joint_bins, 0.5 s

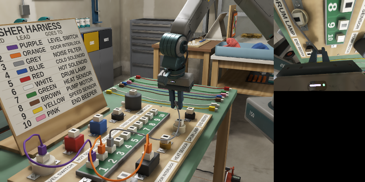R joints 50 41 59 122 125 -61 -14, 447 -71 62, -14 -21 -97, 85 -53 0, 15. Torso joints 524. Base. Camera 672 871 417, -9 -95 -30, -100 9 0

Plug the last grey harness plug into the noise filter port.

123 140 119 130 113 133 137 17 128 128 128 128
